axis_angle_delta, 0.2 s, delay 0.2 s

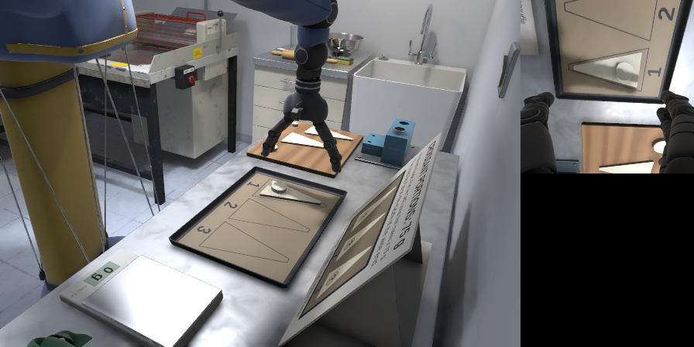R 784 -238 100, 0 1 -100, -96 29 0, 152, tips 0 -97 173, 15 96 175, -15 96 175. Camera 837 -1182 549, -15 87 -47, 98 19 4

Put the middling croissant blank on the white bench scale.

position: 2.2 12.0 0.4; rotation: -0.71 0.35 -0.61 0.9; thumb: 0.0 0.0 0.0; index: 0.0 0.0 0.0; middle: 0.0 0.0 0.0
